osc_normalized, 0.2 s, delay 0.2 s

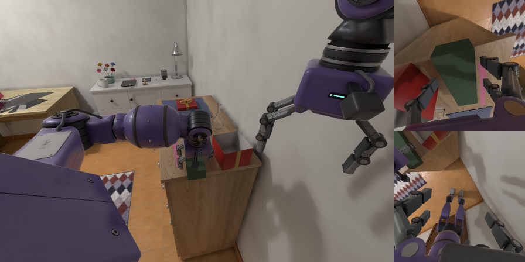R 414 2 316, 0 0 -100, 0 -100 0, 128. L 515 317 52, 29 26 -92, -66 75 0, 104. Camera 112 48 533, 69 44 -57, 54 -84 0

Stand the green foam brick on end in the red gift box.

[0.000, 0.000, 0.000, 0.000, 0.000, 0.000, -1.00, 0.008, 0.005, -0.026, 0.000, 0.000, 0.000, -0.62]
